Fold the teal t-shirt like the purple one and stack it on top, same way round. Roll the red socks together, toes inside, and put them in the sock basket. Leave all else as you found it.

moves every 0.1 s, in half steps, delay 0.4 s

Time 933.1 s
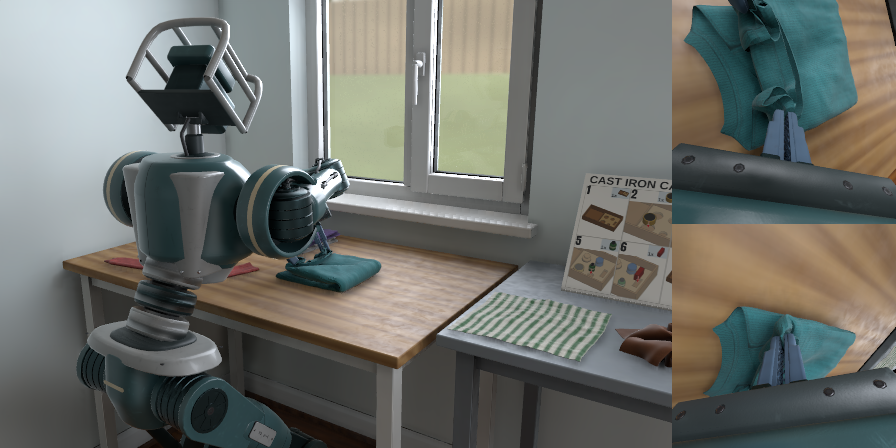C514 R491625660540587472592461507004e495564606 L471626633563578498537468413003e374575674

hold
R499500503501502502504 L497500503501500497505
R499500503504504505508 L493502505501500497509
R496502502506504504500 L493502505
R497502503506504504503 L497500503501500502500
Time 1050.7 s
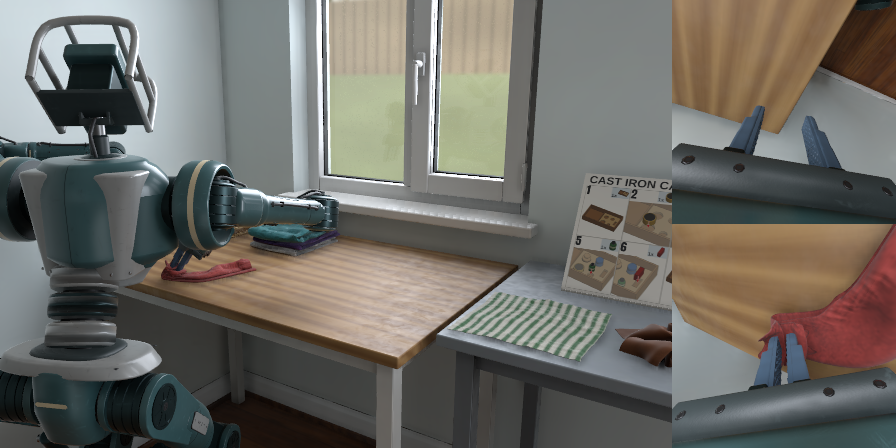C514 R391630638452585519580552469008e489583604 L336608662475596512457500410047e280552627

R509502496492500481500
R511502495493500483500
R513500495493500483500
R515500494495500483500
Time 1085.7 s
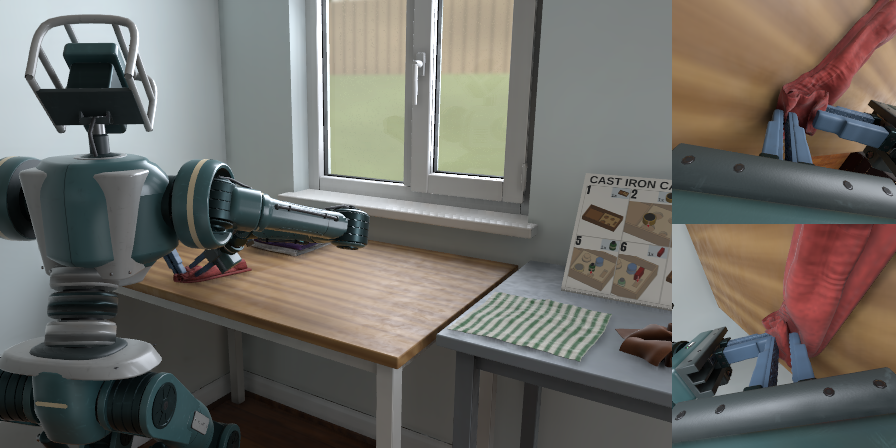C514 R404629633426561528557579478015e507587577 L395634635547586482581450469005e296568638

R520482492
R522484491499500498531 L500500500501500502500
R524488490499500498500 L500496500502498504500
R526492489501498497500 L500492500503498507500
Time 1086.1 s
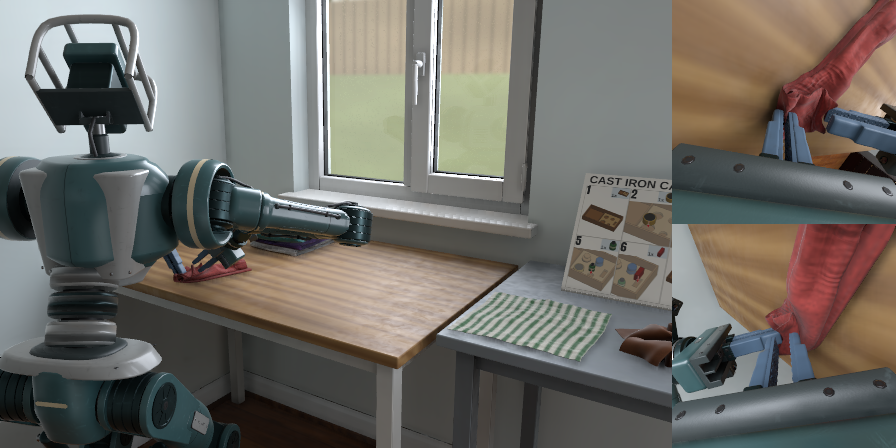C514 R407626632427562528558578478015e509585575 L395634635547586482581450469005e296568638

R530494488501498497500 L502490499504498509500
R533494484501498497500 L504488498504496509500
R535494481501498497500 L502488499505496511500
R539496480501496497500 L502488499503496512500
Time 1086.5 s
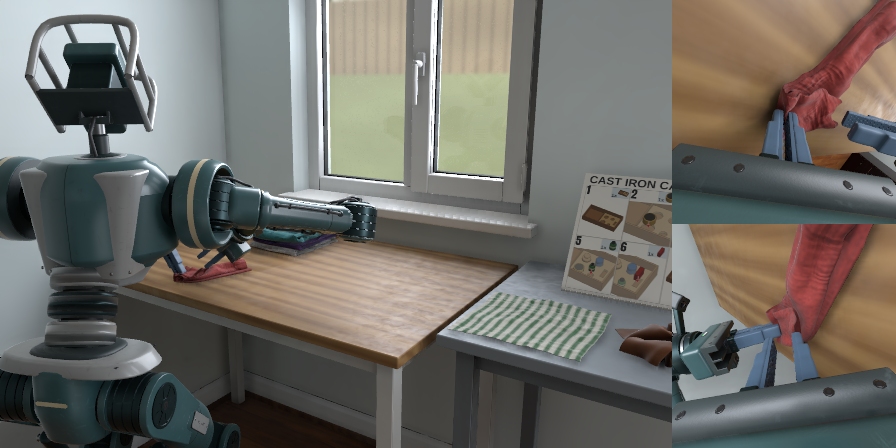C514 R412622630429564528560577477025e511582570 L394633635546587483582451469005e297568639

R542496481501496497500 L504486500503496512500
R542496481503498497500 L506486500505494513500
R541496479503498497500 L506486500504492516500
R539498480501498497500 L506488498503492518500
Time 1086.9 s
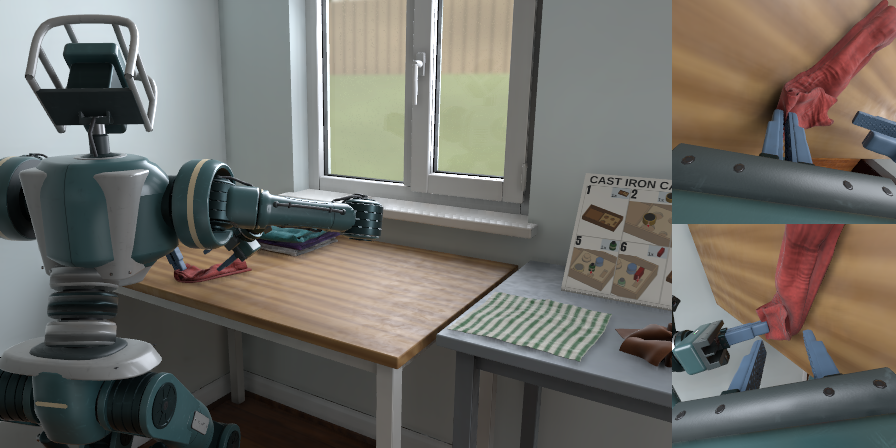C514 R419621627429565528562576479046e514578562 L395631635540591487586458470005e300564640

R538498482501498497500 L506488500504488520500
R536498483501496497500 L509488501505482522500
R530500483501496497500 L511488500505482524500e557460502
R526500485500498496500 L513488499504482524500
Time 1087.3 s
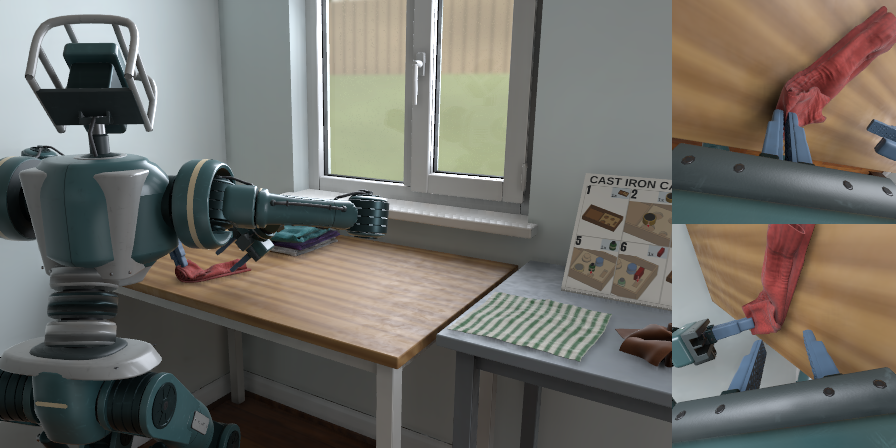C514 R428620622430566527564575482046e516574552 L396628635530595491591468473005e307559641

R521500487501498497500 L513492501504480524500
R518500491502498499500 L513496501504480524500
R519500492501498497500 L513498501502482525500
R518500491 L515500500500480526500
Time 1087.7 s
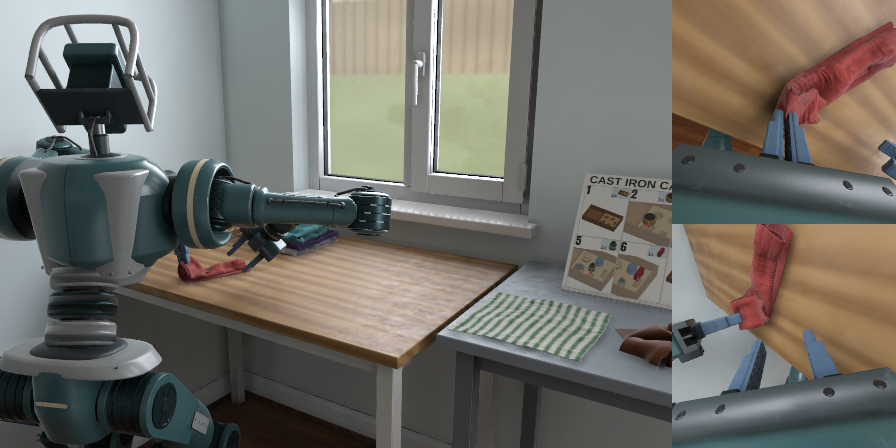C514 R437620618431568526566573484046e517570542 L398624635513599497598487485004e321550642

R516500491501498497500 L516502502498480527500
R516500491 L516504502497482525500
R514500492502498499500 L516506502498482522500
R514500492502498499500 L516506502498480522500
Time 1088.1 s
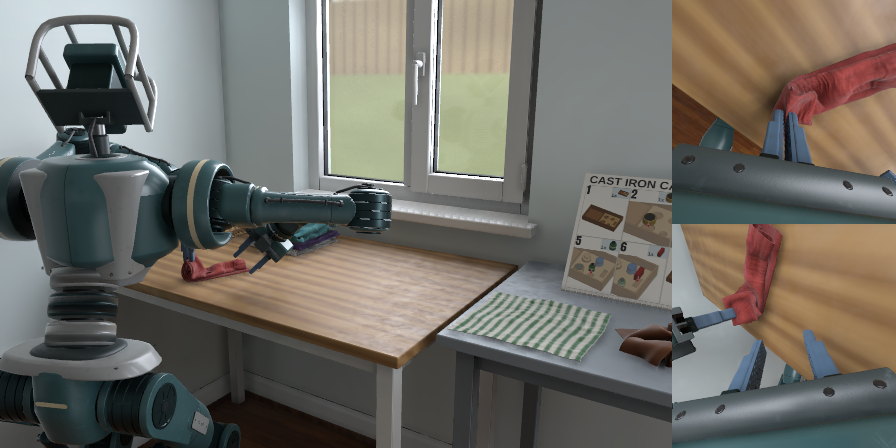C514 R440620616432569526567572486046e516568539 L401623635497600500600503498004e332547642

R514500492501498497500 L513504501498482522500
R512500493 L512504502498484520500
R510500494502498499500 L510506503497486519500
R510500494502498499500 L509510501496486517500
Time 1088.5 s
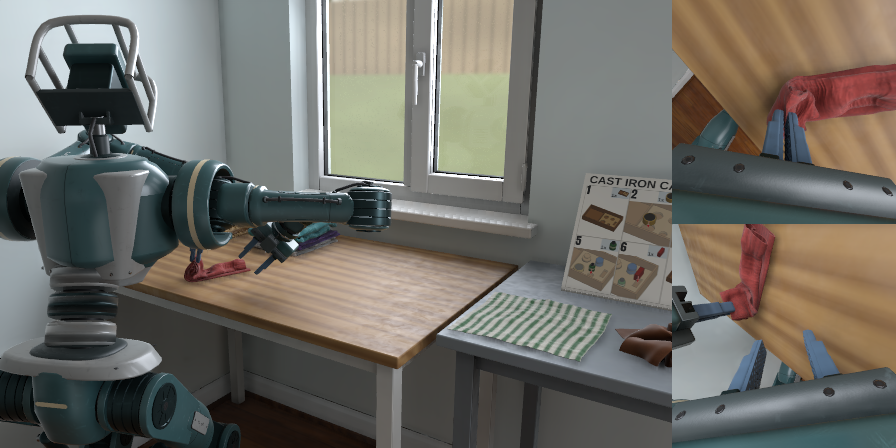C514 R444619614433569526569572487046e516566534 L405624636476597496596525514004e349549639

R510500494501498497500 L509512501495486515500
R508500494 L507510501495488513500
R507500497502498499500 L505510502495490513500
R506500498502498499500 L505512502496490512500
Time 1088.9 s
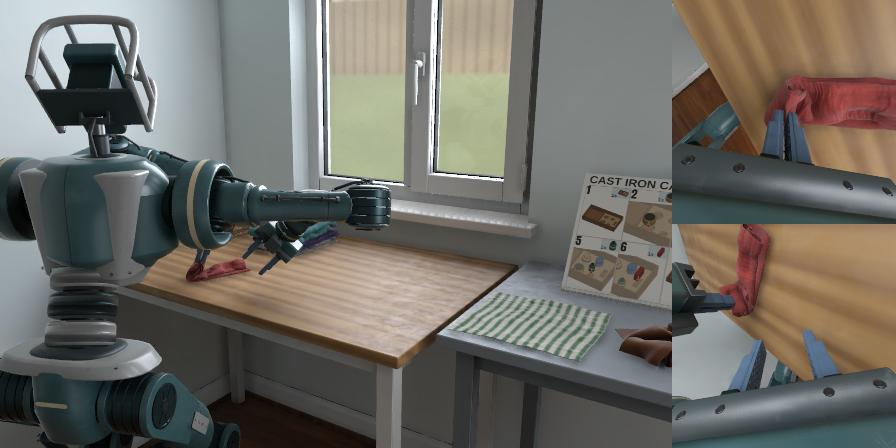C514 R446619612433570526570571489046e516565532 L407625636463593490589538524004e356552637

R504500498501498497500 L507512501498490512500
R502500499 L504510500497490510500
hold
hold
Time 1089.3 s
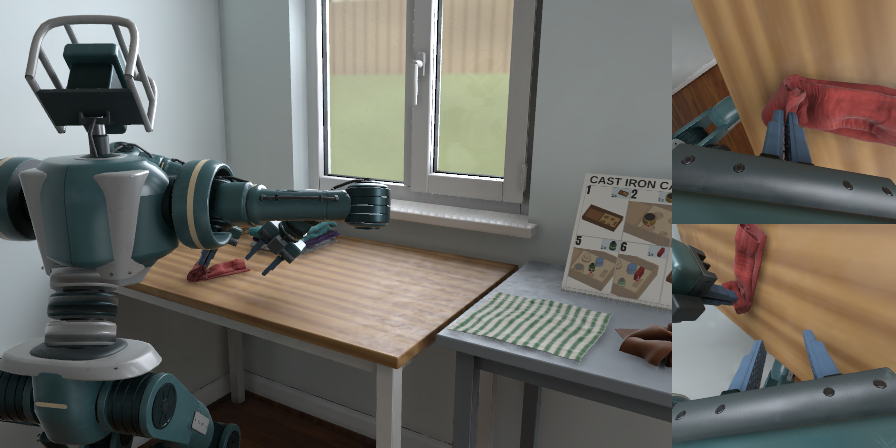C514 R449619611434570526571570491046e515564530 L409627636455587483582548530004e363557635

hold
hold
hold
hold
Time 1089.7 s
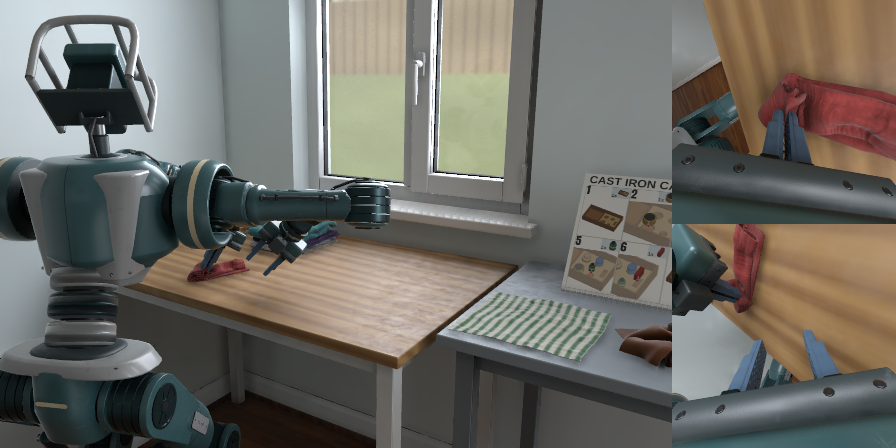C514 R449619611434571525571569492046e515564530 L410629636450584478577554534004e367561633

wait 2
L501500502501500502514
L503500501
L503500501
L503500501
L503498503
L505496502
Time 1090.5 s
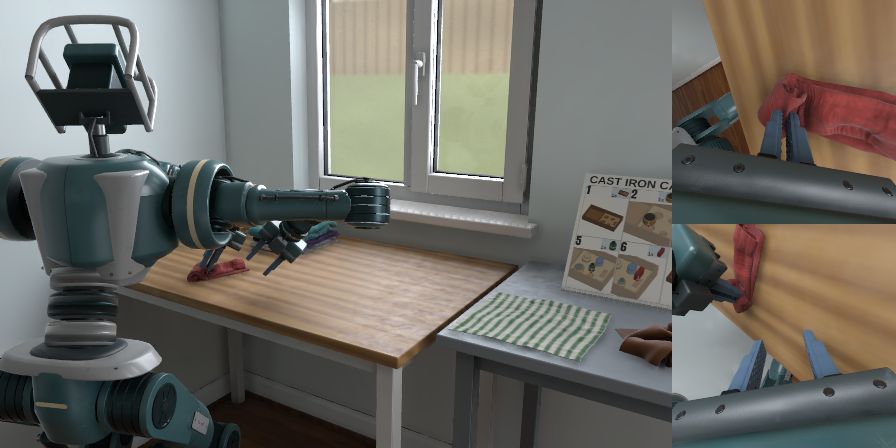C514 R449619611434571525571569492046e515564530 L410629636450584478577555534016e368561632

L507492501501500497500
L507488501502500495500
L508484503
L508480503501500497500
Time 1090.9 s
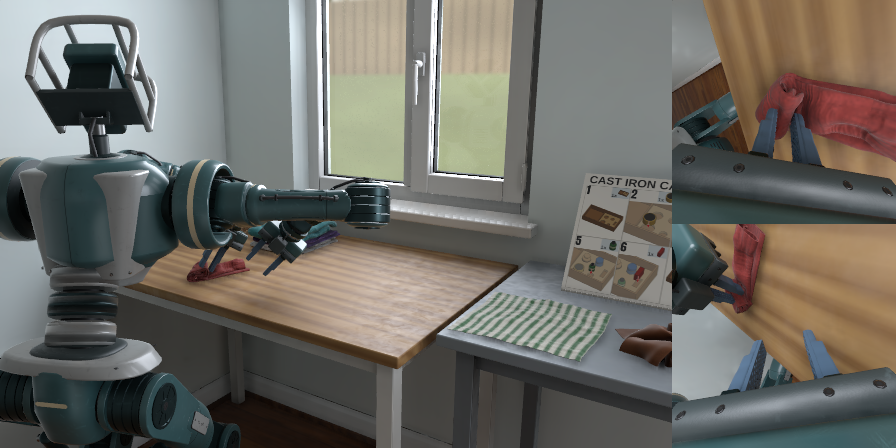C514 R449619611434571525571569492046e515564530 L411629637450584478576555534018e369561632

L508478503502500495500e500482500
L508480503502500495500e497476497
L506482504502500495500e496482500
L504482505502500495500
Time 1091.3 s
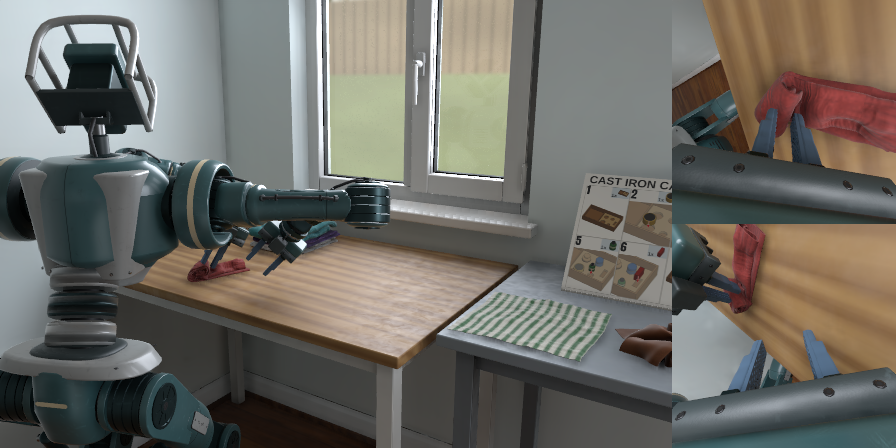C514 R449619611434571525571569492046e515564530 L412627637452585479578553535018e369560632

L501482508503500492500
L497484510503500492500
L490484513503500492500
L487486516503500492500
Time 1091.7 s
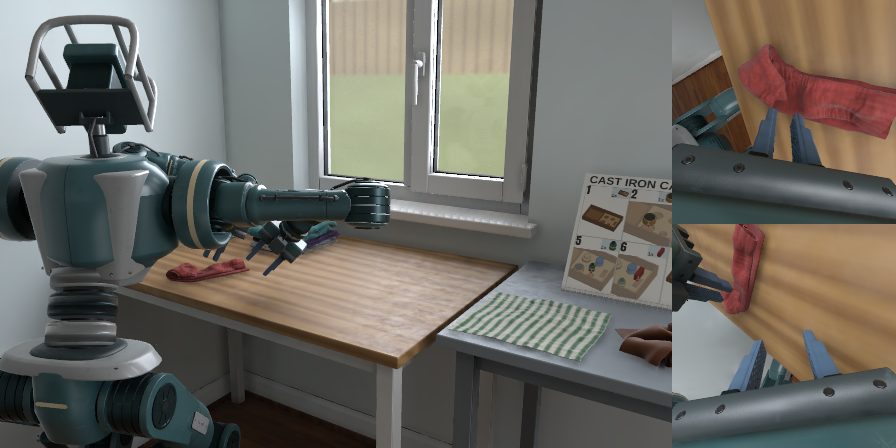C514 R449619611434571525571569492046e515564530 L414622638455587481580549535018e368556632

L491490510502500495500
hold
hold
hold
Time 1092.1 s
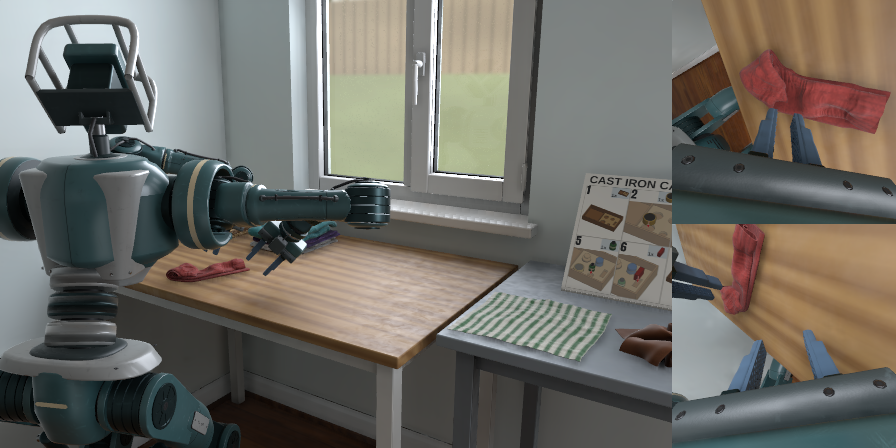C514 R449619611434571525571569492046e515564530 L413618640460590483582543536018e364552633

L496498506501500497500
L492496512502500495500
L488492513502498495500
L486492514502500495500
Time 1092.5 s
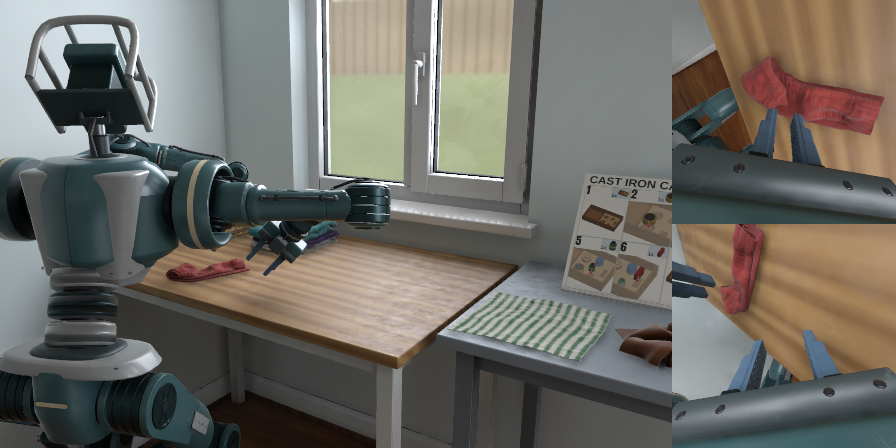C514 R449619611434571525571569492046e515564530 L412617641462591484583541537018e361551634

L485492517502500495500
L483492518504500494532
L481492517503500492500
L479490517501500493500
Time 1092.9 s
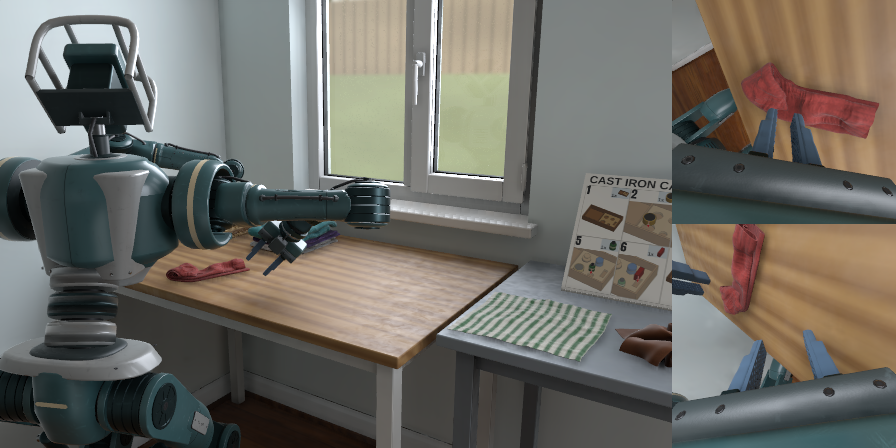C514 R449619611434571525571569492046e515564530 L410616644466593485585537538018e357549636

L478490520502500495500
R500500500500500500518 L477492522504498494500
R493500503498500496500 L475492523503498492500e463484504
R483498507496500491500 L472492522503500492500
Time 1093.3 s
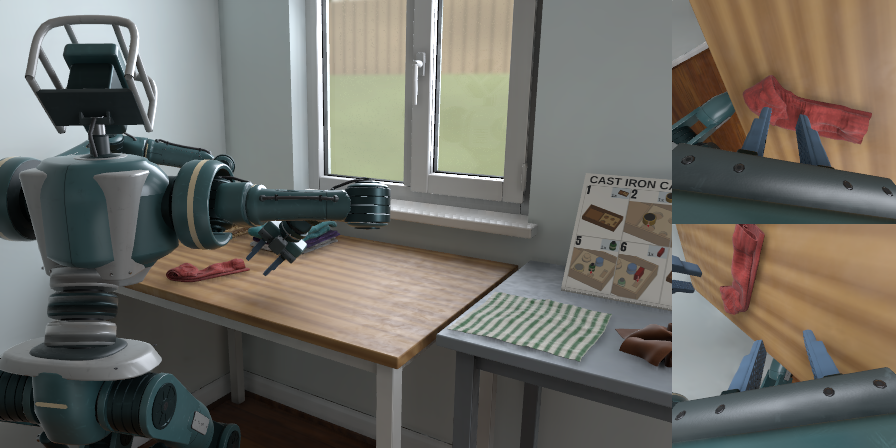C514 R449619611434571525571569492046e515564530 L406614647470595487586532539036e352547638

R479496511495502489500 L470492523503500492500
R477496512495504487500 L469490526503500492500
R474498511495502487500 L468492526505500491500
R472498511495502487500 L466494527505500491500
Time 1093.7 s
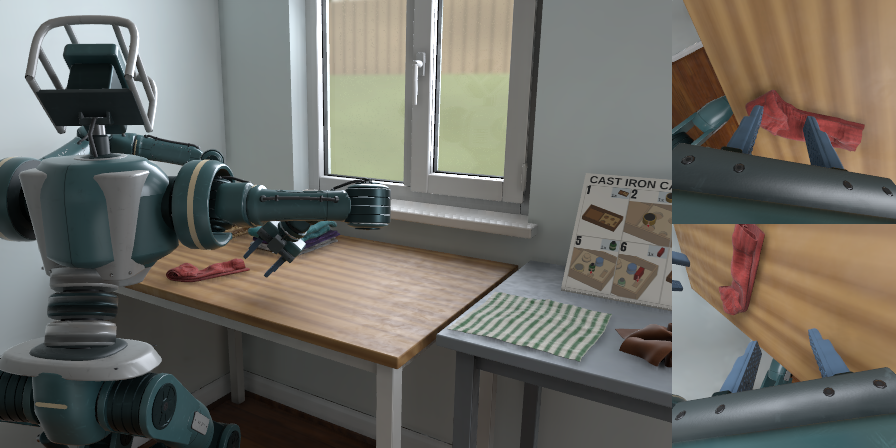C514 R448619611436572525573568491063e515564531 L401612652475596489588527540050e344545639

R469498515492502486500 L462494529503500492500
R467498516492502486500 L456492531501500493500
R467498516492504486500e497514571 L449492534502500495500
R465498514491504484500 L442494537502500495500
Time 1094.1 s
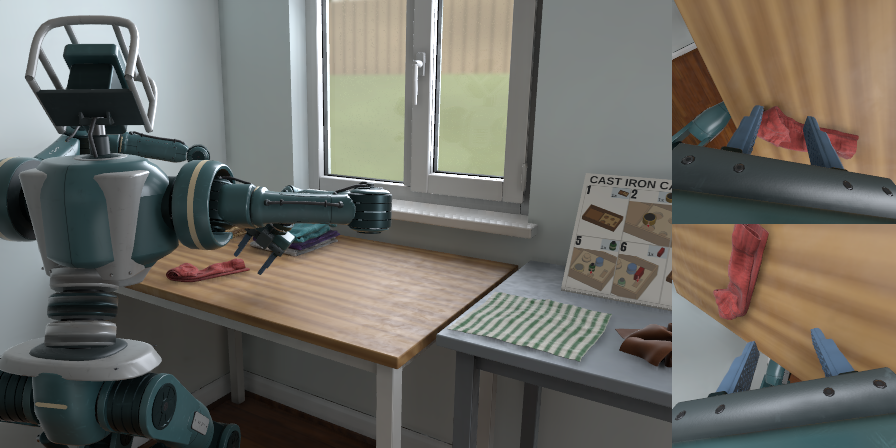C514 R442619614445580522580559487064e517569541 L393610659483598493589519541050e332543641

R464498517493502483500 L433494538502500495500e441494492
R463500520493504483500 L428494540502500495500
R460500519492504481500 L425494539502500495500
R460500519491504482500 L423496538502500495500
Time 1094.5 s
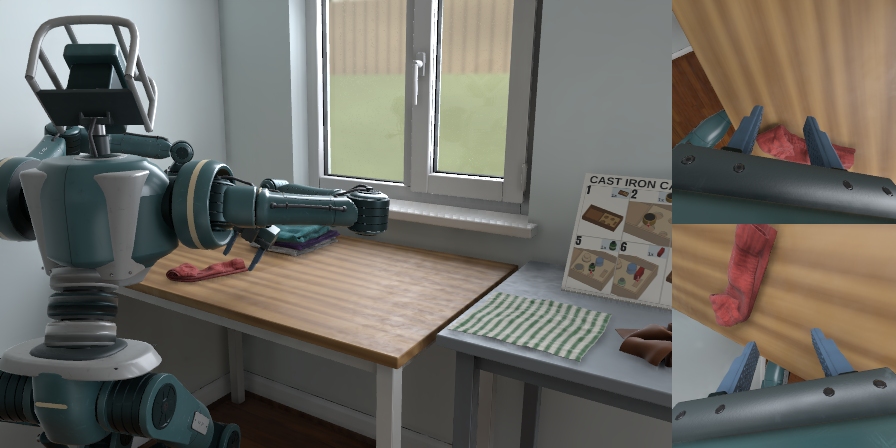C514 R434618617455587518586548481064e516573558 L381609666487599494590514541050e320543641

R458500519491504482500 L425496537502500495500
R456502520492502480500 L428494536503500497500
R453502522491504478500 L434496534503500497500e456502483
R448502526491504478500 L439496531502500495500e461502484
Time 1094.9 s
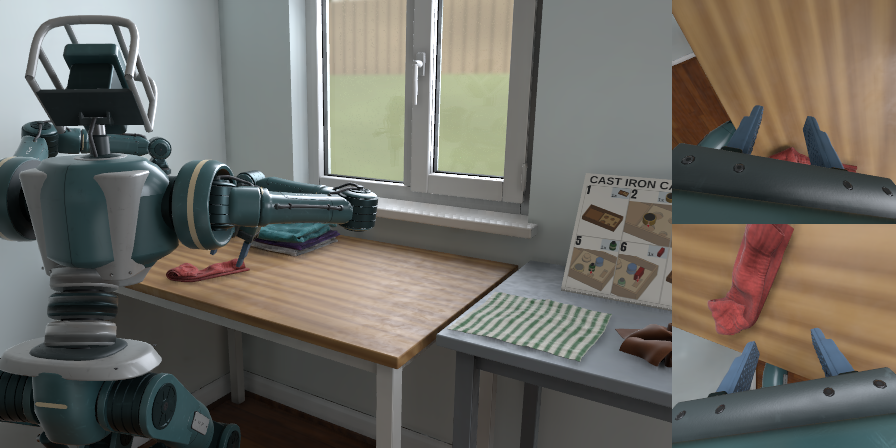C514 R427618621466593514590536477064e511575574 L367608674491600496591510541050e310543639

R444502527491504478500 L448496526502500495500e466504486
R442504528491506478500 L457496522503500497500
R442504528491504478500 L467498516503500497500
R446506526491504478500 L479498511502500495500
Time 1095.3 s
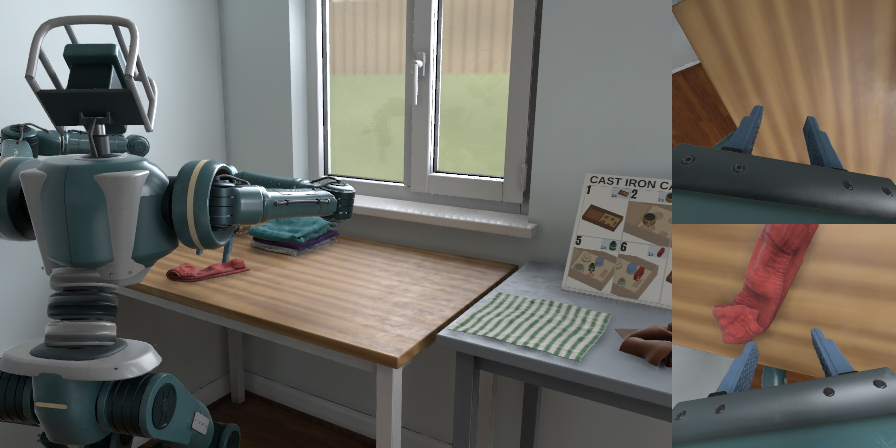C514 R415619627484598507594517472064e495575600 L350607682496600498591505541050e296545635

R450506525494504479500 L490500506
R455506523494504479500e417478536 L498500501502498499500
R464506517492504480500e427468528
R473504513492504481500e434468518 L500498500500500500500
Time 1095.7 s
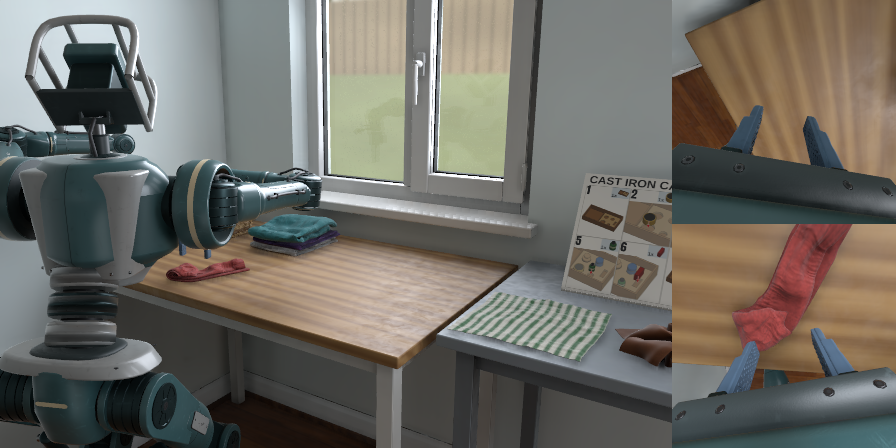C514 R404620632500600501595501469064e480572612 L342606685499600499591502541050e291546633

R482504509496504484500e449474512
R489506505497502486500e460480508
R493510503496500491500e474488504
R494514502498500494500e477488503
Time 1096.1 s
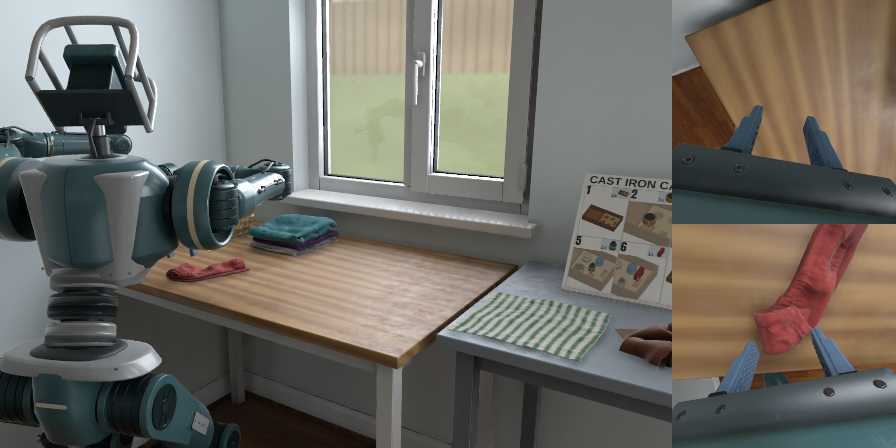C514 R396621637516599494592483466064e461568621 L342606686500600500591500542050e290546632

R496516502498500494500e486496502
R498514501 L500500500
R498514501498500496500
R500516500498500496500
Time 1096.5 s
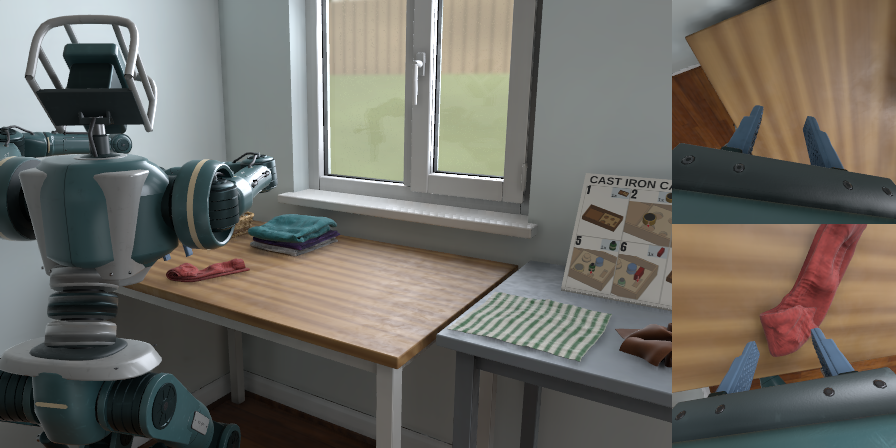C514 R393623638526596491590473465064e451562623 L342606686500600500591500542050e290546632

hold
hold
hold
R499508498500500500494
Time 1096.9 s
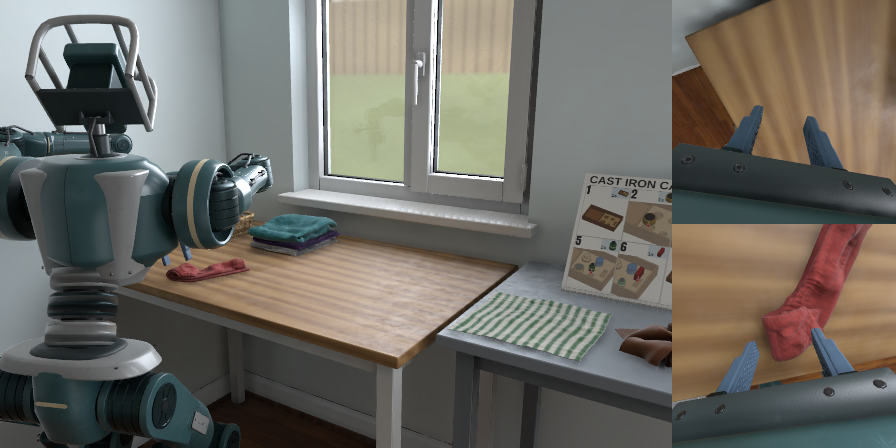C514 R393626638528595489589470466064e449563623 L342606686500600500591500542050e290546632

R499518498
R499522498
R498522501
R496518502
R494512502500502500494
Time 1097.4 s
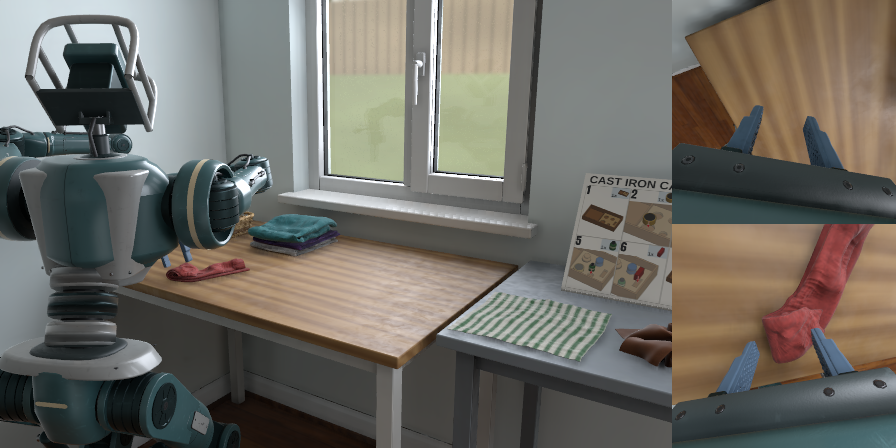C514 R393627638529595489589469466063e448564623 L342606686500600500591500542050e290546632

R494506502
R496502502500500500494
R494502502
R494502502500500500494
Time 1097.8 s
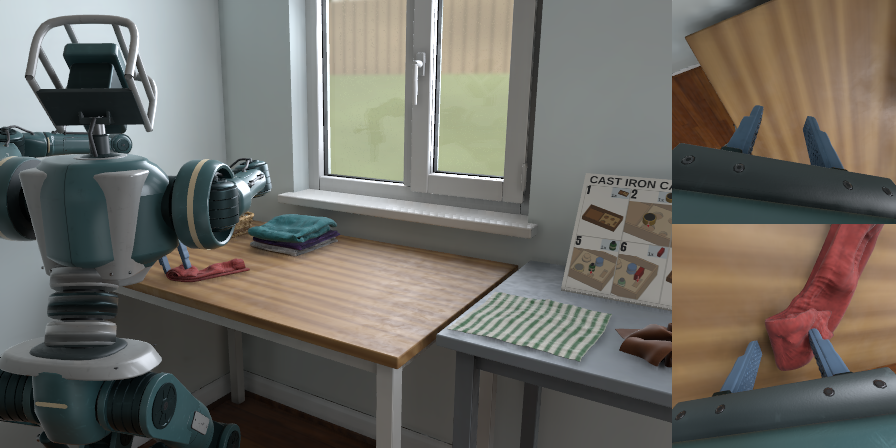C514 R392632638529595489589469466058e447567624 L342606686500600500591500542050e290546632

R494502502
R493502503500500500495
R493502503
R494502502500500500493
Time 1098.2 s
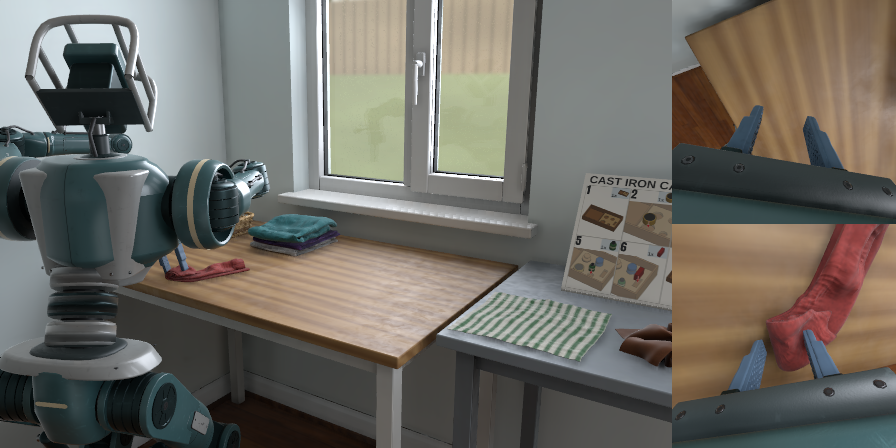C514 R391633639529595489589469465046e446567624 L342606686500600500591500542050e290546632

R498502501
R502502499500500500494
R506502498
R507502497500500500494
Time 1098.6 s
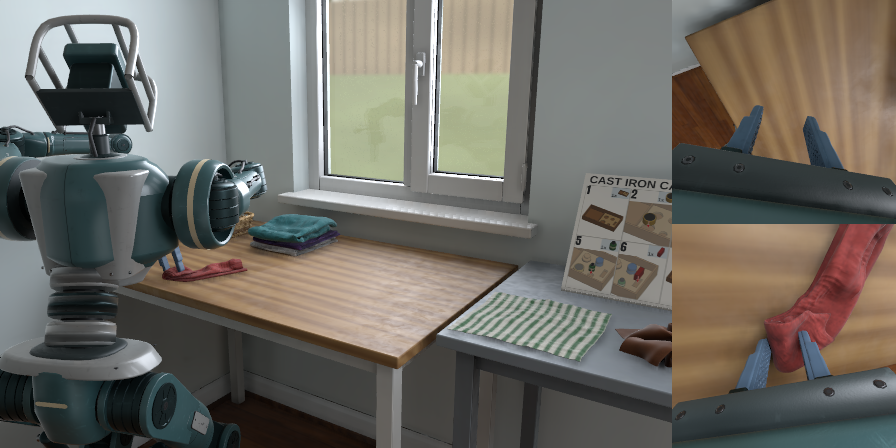C514 R390633639529595489589469465035e444568624 L342606686500600500591500542050e290546632

R507502497
R506504498500500500493
R506504498
R504504498
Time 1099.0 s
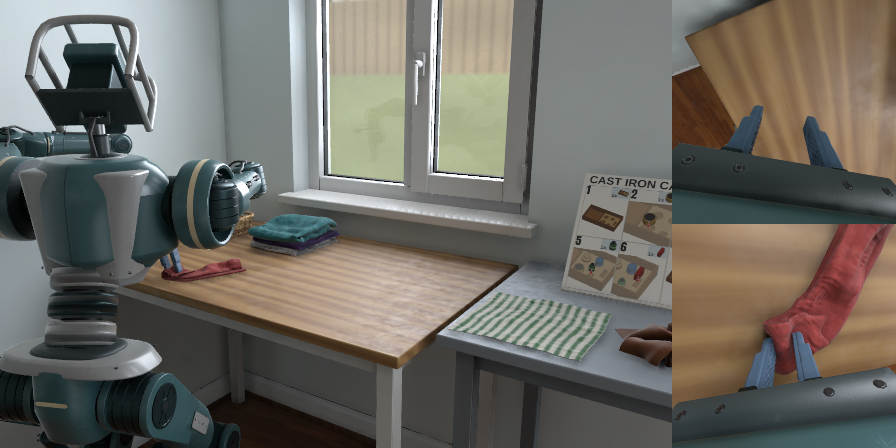C514 R390634639529595489589469465022e445568624 L342606686500600500591500542050e290546632

hold
R502504499500500500495
R502504499500500500495
hold
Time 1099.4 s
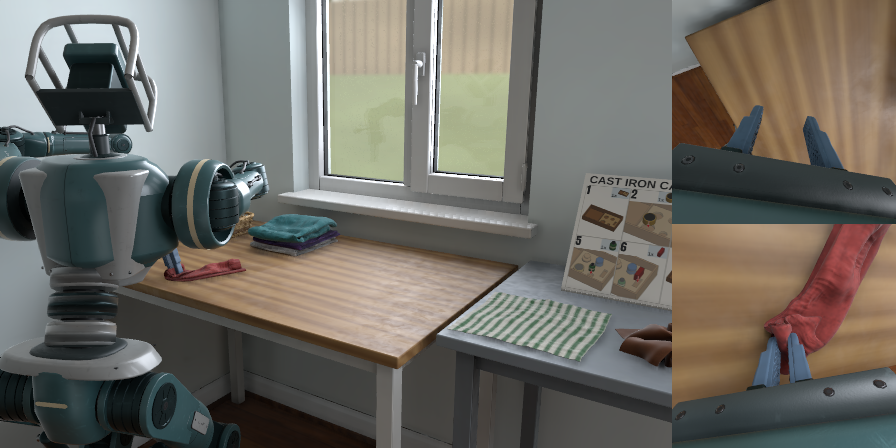C514 R391634638529595489589469465011e446568624 L342606686500600500591500542050e290546632

hold
hold
hold
hold
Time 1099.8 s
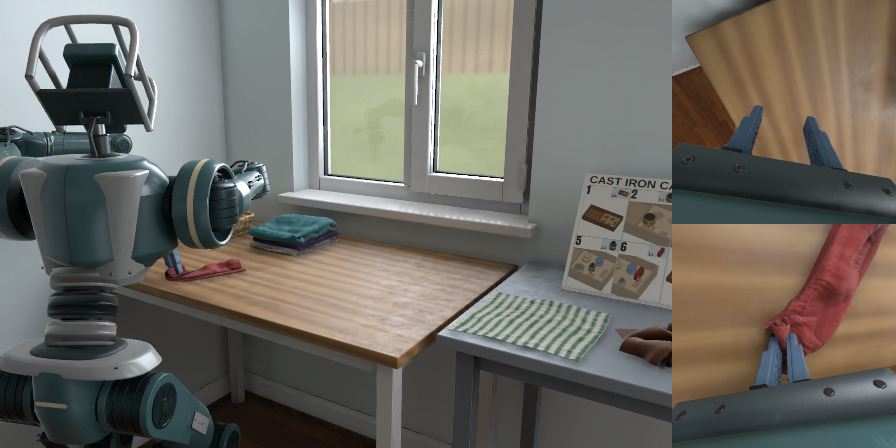C514 R391634638529595489589469465008e446568624 L342606686500600500591500542050e290546632

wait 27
R502500499502498504500
R502496499503494507500
R502494499504494509500
R502494499503494512500
R504492498503492512500
R506490498505492511500
R506490498505492511500
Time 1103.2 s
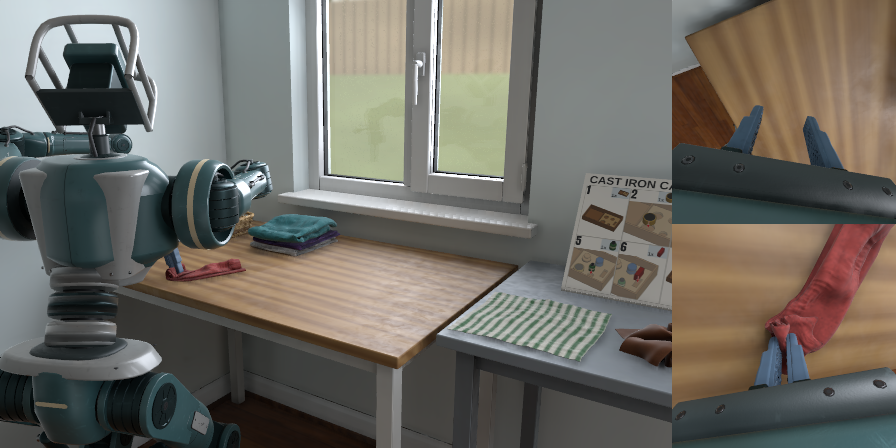C514 R392633638525596491591473468008e449567623 L342606686500600500591500542050e290546632

R506490498503492514500
R506488498502490516500
R507488497502488516500
R510488498502484521500
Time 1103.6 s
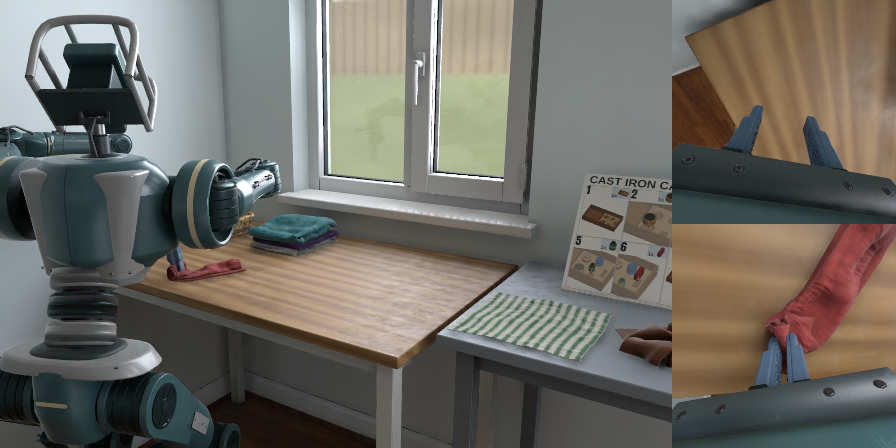C514 R393631638517598496595483473008e456566622 L342606686500600500591500542050e290546632

R512488497502480525500
R514488497502478527500
R514486498502478527500
R515488500502478527500
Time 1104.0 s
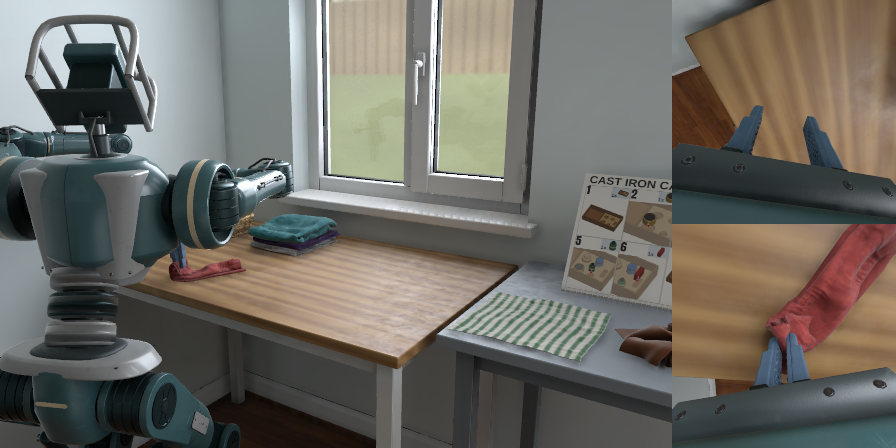C514 R394629637506600498598494480008e462566621 L342606686500600500591500542050e290546632

R515490500502478527500
R513492499500478526500
R513494499497480525500
R513494501496482523500
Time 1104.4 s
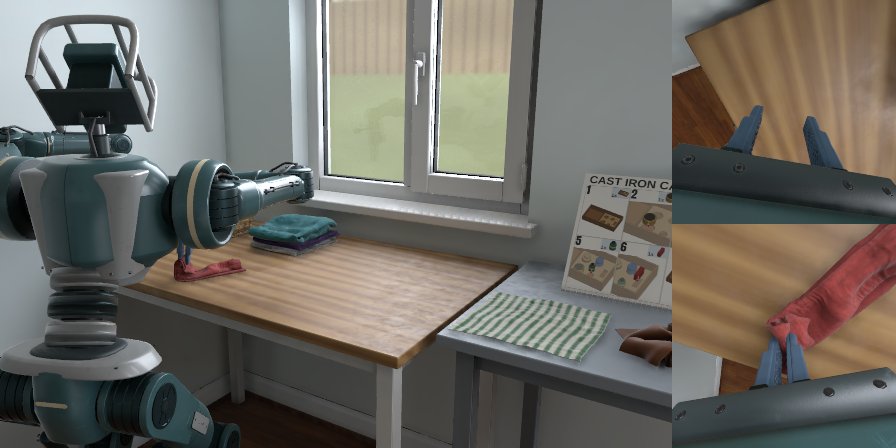C514 R397626637485599500599514496008e475569615 L342606686500600500591500542050e290546632

R513494501496482521500
R511494500495482519500
R509496501495484519500
R510496503494486518500
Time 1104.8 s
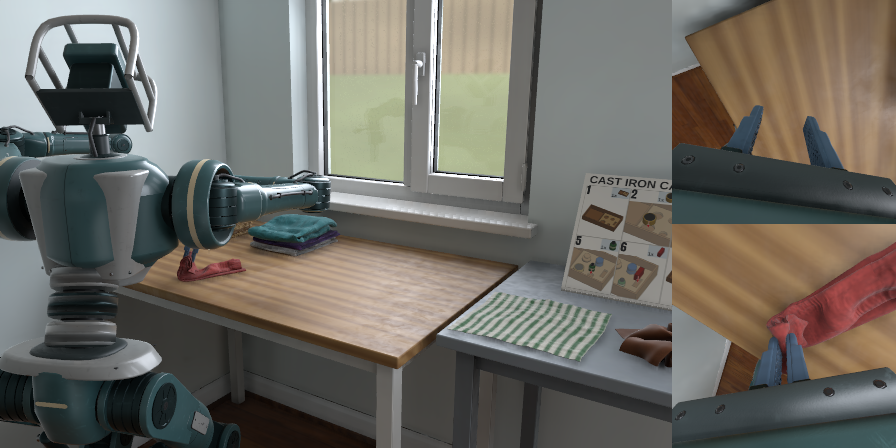C514 R400624637467594496594534511008e486573608 L342606686500600500591500542050e290546632

R512496502496486517500
R510498503496486517500
R508498503495486515500
R507498501497488514500
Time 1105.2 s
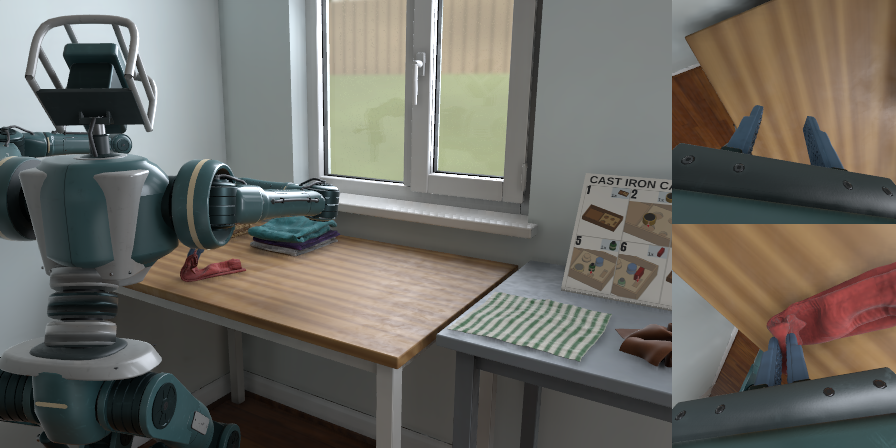C514 R402623637454588487585548521008e491577603 L342606686500600500591500542050e290546632

R507496501498490512500
R504498500499494507500
hold
R500500500
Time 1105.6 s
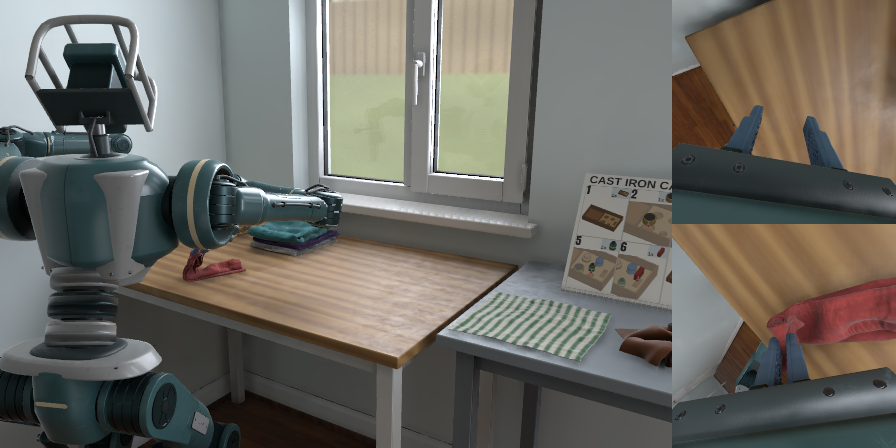C514 R405622637446581479576558528008e492581601 L342606686500600500591500542050e290546632

hold
hold
hold
hold
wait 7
